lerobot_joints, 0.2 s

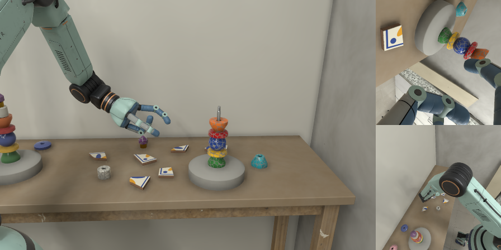R joints 12 42 102 -69 68 151, 410 -316 138, -27 -84 -47, -19 -43 88, 68, tips 0 29 102, 42 24 147, -42 24 147. Torso joints 291. Base. Camera -481 -385 514, 93 -2 -37, -2 -100 1
{"j1.pos": 11.8, "j2.pos": 41.8, "j3.pos": 101.7, "j4.pos": -69.3, "j5.pos": 67.7, "j6.pos": 150.5, "grip.pos": 48, "thumb_x.pos": 0.0, "thumb_y.pos": 28.9, "thumb_z.pos": 102.2, "index_x.pos": 42.3, "index_y.pos": 24.4, "index_z.pos": 146.8, "middle_x.pos": -41.8, "middle_y.pos": 24.1, "middle_z.pos": 146.8, "t1.pos": 290.8, "forward.pos": 0.0, "left.pos": 0.0, "turn_left.pos": 0.0}

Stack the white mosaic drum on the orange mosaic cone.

{"j1.pos": 7.3, "j2.pos": 41.3, "j3.pos": 99.6, "j4.pos": -53.5, "j5.pos": 67.0, "j6.pos": 150.2, "grip.pos": 48, "thumb_x.pos": 0.0, "thumb_y.pos": 28.8, "thumb_z.pos": 102.3, "index_x.pos": 43.0, "index_y.pos": 24.1, "index_z.pos": 147.0, "middle_x.pos": -42.2, "middle_y.pos": 23.4, "middle_z.pos": 147.2, "t1.pos": 290.8, "forward.pos": 0.0, "left.pos": 0.0, "turn_left.pos": 0.0}
